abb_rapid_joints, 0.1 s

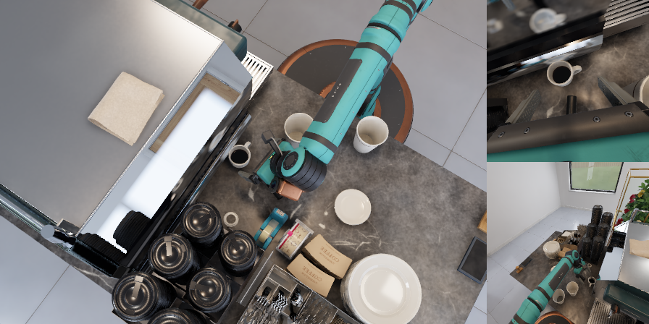R joints 43 -7 108 -36 86 -78, 335 -440 91, -47 -37 -80, -63 77 1, 110. Camera 719 -562 1360, -29 6 -96, 20 98 0
MoveAbsJ [43.4,-7.0,108.4,-36.3,85.6,-77.6], vmax, fine, tool0;
g_MoveTo 110.0;

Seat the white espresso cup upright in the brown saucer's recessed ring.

MoveAbsJ [43.8,-7.9,111.3,-40.5,80.9,-79.7], vmax, fine, tool0;
